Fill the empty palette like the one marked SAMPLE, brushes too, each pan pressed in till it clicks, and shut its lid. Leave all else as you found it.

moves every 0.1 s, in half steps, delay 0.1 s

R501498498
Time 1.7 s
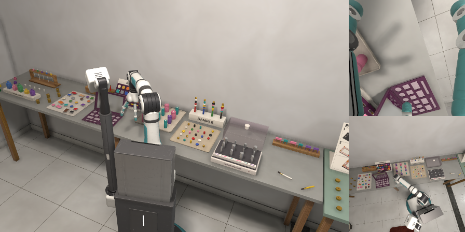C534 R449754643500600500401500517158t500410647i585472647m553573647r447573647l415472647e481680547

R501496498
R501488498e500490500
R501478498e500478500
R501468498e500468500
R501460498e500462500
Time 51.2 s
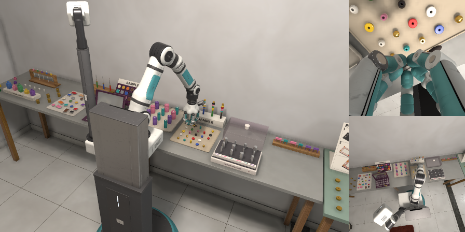C534 R533770642500600500464500407012t500486647i513495646m508512647r492512647l487495647e486633591

Ri500512498 B492560500
B492562500
Rm497486493l500512498 B492564500
Ri499512498m497486492 B491565501
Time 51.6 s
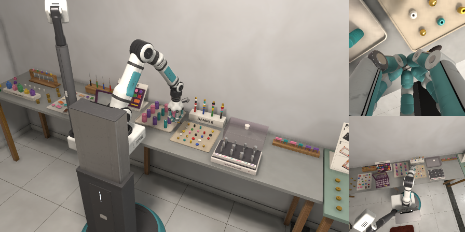C534 R511770649500600500464500407012t500486647i513495646m508512647r492512647l487495647e467633597

Rr503486492 B491566501
Ri499513498 B491567501
Rl501513497 B491567500
Rr503485492 B491568500
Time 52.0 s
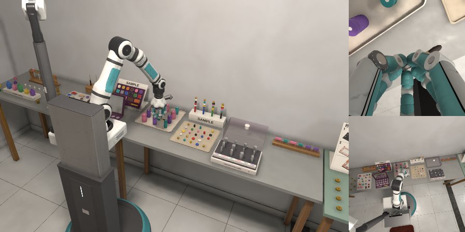C534 R483770657500600500465500406012t500486647i513495647m508512647r492512647l486495647e439633605

B491568501
Ri499514496 B491567501
Rm497486492 B491566500
Rl502514496 B491566500
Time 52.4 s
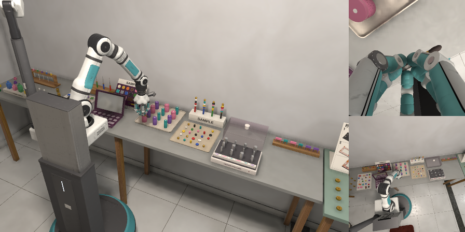C534 R454770666500600500465500406012t500486647i513495648m508512647r492512647l486495647e410633614

Ri499514496m497485492 B491565501
Ri499514495 B491564501
Ri498515495 B491562500
B492560500
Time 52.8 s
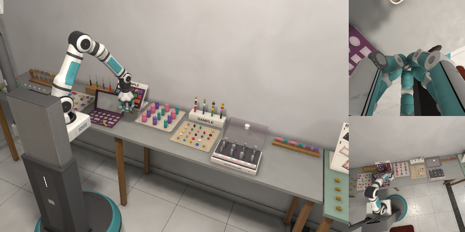C534 R423770674500600500465500406012t500486647i514495647m508512647r492512647l486495647e376633623

Rl503515496 B492557501
Rr502484491l503515495 B493555501
Ri498516495 B493553500
Ri497516495 B493550500
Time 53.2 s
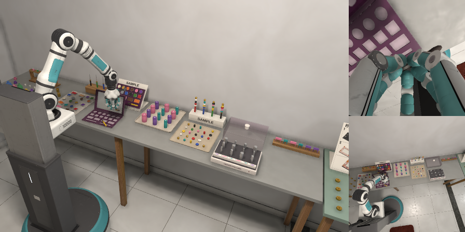C534 R400770681500600500465500406012t500486647i514495647m508512647r492512647l486495647e352633630

Rm497484492 B493547500
R501498496l504515495 B494544501
Rl504516495 B495540501
Ri497517495r502483491 B495536500
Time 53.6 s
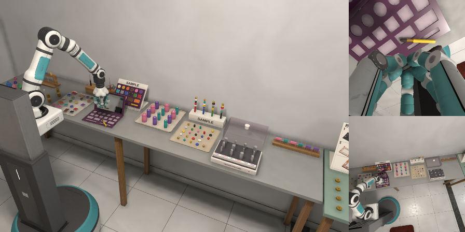C534 R382770686500600500465500406012t500486647i514495647m508512647r492512647l486495647e338633634

Rl504516494 B496533500
Ri496517494 B496529500
Rm497483491 B497525500
Ri496517494l505516494 B497521500
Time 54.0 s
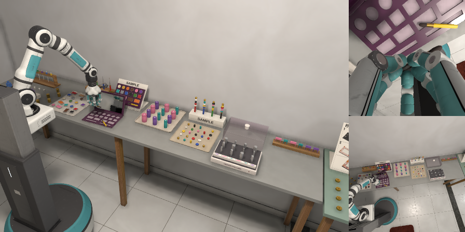C534 R369770690500600500465500406012t500486647i514495647m508512647r492512647l486495647e323633639

B498517500
Rr502482491l505517494 B498512500
Ri495517494 B499508500
hold
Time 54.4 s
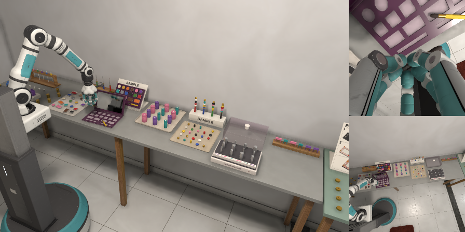C534 R363770692500600500465500406012t500486647i514495647m508512647r492512647l486495647e316633641

Rm497482490r502482490
Ri495517493l506517493
Rr502481490
Rm497481490
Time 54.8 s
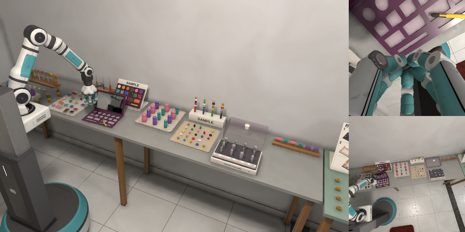C534 R363770692500600500465500406012t500486647i513495647m508512647r492512647l486495647e315633641

hold
Rm497481489r502481489l506518493
Ri494518493l507518493
hold
Rm497480489r502480489
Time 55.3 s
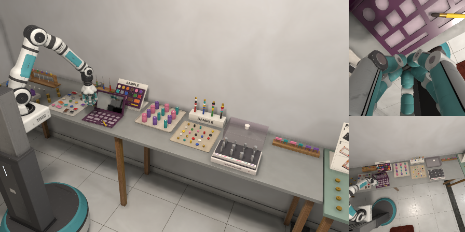C534 R362770692500600500465500406012t500486647i514495647m508512647r492512647l486495647e315633641

Rl507518492
hold
R497508497i494518492
R494518493
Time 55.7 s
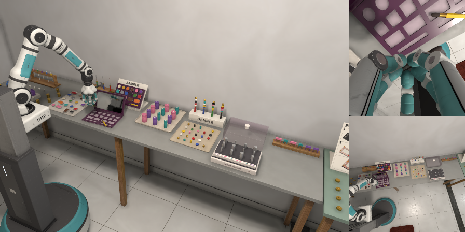C534 R362770692500600500465500406012t500486647i514495647m508512647r492512647l486495647e315633641

R491534490r502480488l508518491
R488550486m497479488
R486556485500502500500i493519492r502479488l508519491
R486554485
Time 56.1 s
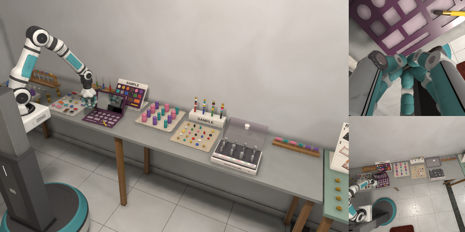C534 R361777690500600500465500406012t500486647i513495647m508512647r492512647l487495647e318635644

R489542488502502500500
R492528492l505518493
R496514493m497478487
Ri496518493r502478487l504519493
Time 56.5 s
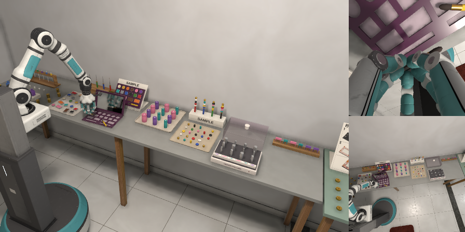C534 R358787688500600500464500407013t500487647i512496646m508513647r492512647l489496646e321639647

Rm497477487r503477487
hold
hold
R500510498i497518494m497477486l503519494
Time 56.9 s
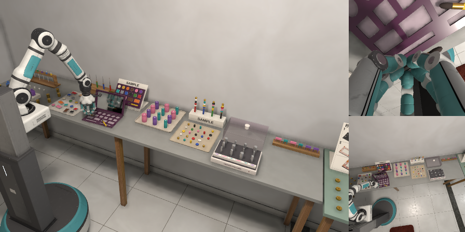C534 R358788688500600500464500407013t500487647i512496646m508513647r492513647l489496646e321639648

R500524498m497476486r503476486
R500542500500498500500
R502552500l502519494
R501544498
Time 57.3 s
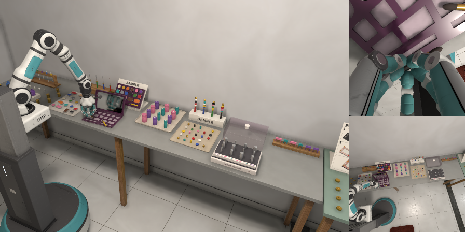C534 R358793688500600500464500407013t500487647i512496646m508512647r492512647l489496646e324642651

R499526496i498519495m498475485r503475486
R499514496l501519495
R500508498r503475485
Ri499519495
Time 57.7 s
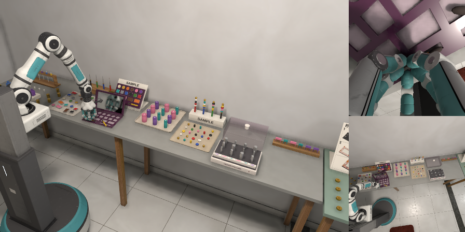C534 R358800688500600500465500406013t500487647i512496646m508512647r492512647l489496646e327646654

Rm497475484r504474485
Rm497474484l500519495
Rr504474484
Ri500519495l500520495
R500498498l499520496
hold
Rm497473484
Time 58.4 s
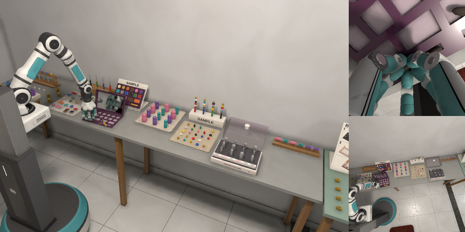C534 R358800688500600500465500406013t500487647i512496646m508512647r492512647l489495646e328647654

Rm497473483r504473483
Rt500498500i502519495m498475483r503475483l496520496
Rt500495500i507518495m501478484r501478484l492518496
Rt500492500i512516496m504481485r498481485l487517497
Rt500489500i517515496m507485486r495485486l482516497
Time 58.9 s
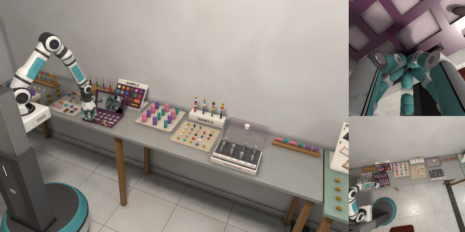C534 R358800688500600500465500406014t500485647i512495645m508512646r492512647l488495645e327647654

Ri516515497m507487488r494487488l482515497
Ri512516496m507490492r493490492l486516496
Ri502499501m507506505r496511507l496500500
Ri497489504m504516512r498519512l503489504
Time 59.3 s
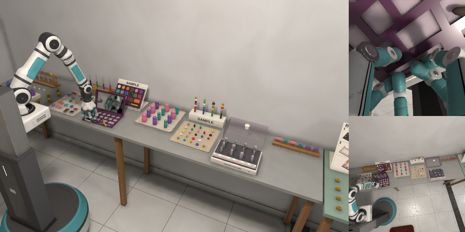C534 R358800688500600500465500406021t500474647i530508643m515500634r486500634l470509643e327647654

Ri495488504m502517512r500519511l506487504
Ri494492501
R500496498i496493500m497508503l504492500
R500484498
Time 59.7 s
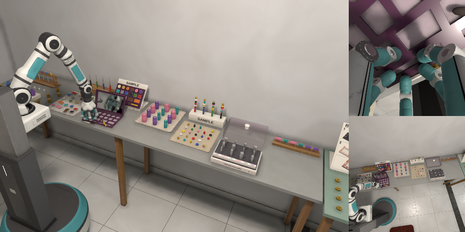C534 R358800688500600500465500406034t500474647i527496647m519516646r485519646l473497647e327647654

R500472498
R500456498r500501500
R500446498m500501500
R500450498
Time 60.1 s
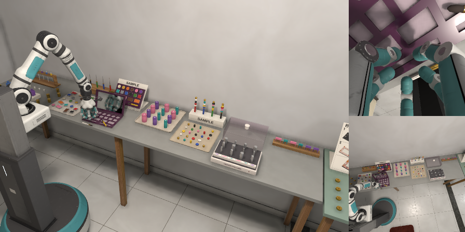C534 R358795688500600500465500406035t500474647i525492646m515520647r485520646l475492646e325643651

R500464498
R500482498
hold
R500498498
